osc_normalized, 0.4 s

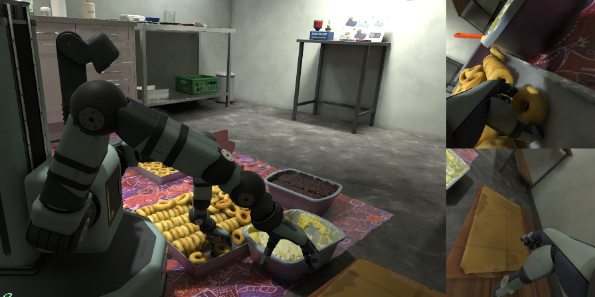R 540 -249 386, 0 0 -100, 100 7 0, 81, tips 13 -10 103, 18 89 104, 3 90 105, -11 90 102. L 440 327 16, 1 0 -100, -87 -49 -1, 68, tips 13 1 104, 18 -79 106, 3 -81 105, -10 -76 102. Base. Camera 360 -854 834, 6 95 -31, 100 -5 4

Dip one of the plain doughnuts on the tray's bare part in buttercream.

[0.000, 0.000, 0.000, 0.000, 0.000, 0.000, -1.00, 0.000, 0.000, 0.000, 0.000, 0.000, 0.000, 0.000, 0.000, 0.000, 0.000, 0.000, 0.000, 0.009, -0.013, 0.134, 0.000, 0.000, 0.000, -0.47, 0.000, 0.000, 0.000, 0.000, 0.003, -0.006, 0.000, 0.000, 0.000, 0.000, 0.000, 0.000, 0.000, 0.000, 0.000]
